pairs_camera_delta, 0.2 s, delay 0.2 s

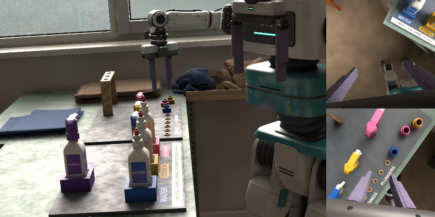R -4 -81 2038, 7 96 26, 92 -16 35, 49. L 226 -86 1266, 6 96 27, -57 -19 80, 128. Base. Camera 610, -6 -96 -27

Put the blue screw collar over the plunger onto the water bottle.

R: position x=+14 y=+22 z=+83 rotation rx=+0.4 ry=-2.8 rz=-0.6 | L: position x=+0 y=+0 z=+0 | base forward=+0 left=+0 turn_left=+0.0
